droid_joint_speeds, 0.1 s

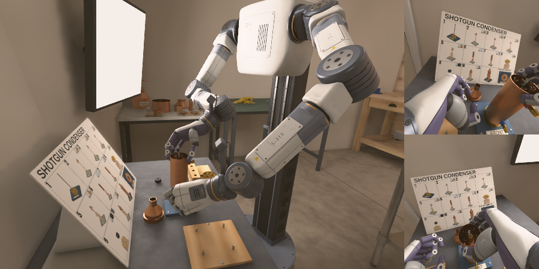R joints 36 0 -79 83 -17 -86 141, 528 114 175, 49 43 -76, 65 -76 -1, 51, tips 15 15 124, 21 80 125, 4 80 125, -13 73 121, -27 76 110. L joints 55 42 -107 60 19 28 110, 569 197 96, -12 -76 -64, -99 15 0, 11, tips 18 -28 107, 18 -66 108, 6 -43 74, -10 -40 66, -21 -39 59. Torso joints 861. Base. Camera 815 694 464, -51 -80 -31, -85 53 3

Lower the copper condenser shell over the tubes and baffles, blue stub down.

[-0.01, 0.00, 0.00, 0.02, -0.01, -0.01, 0.00, 0.63, 0.000, 0.000, 0.000, 0.000, 0.000, 0.000, 0.000, 0.000, 0.000, 0.000, 0.000, 0.000, 0.000, 0.000, 0.000, 0.00, 0.02, 0.01, 0.03, 0.00, -0.01, -0.02, 0.88, 0.000, 0.000, 0.000, 0.000, 0.000, 0.000, 0.000, 0.000, 0.000, 0.000, 0.000, 0.000, 0.000, 0.000, 0.000, 0.000, 0.000, 0.000, 0.00]
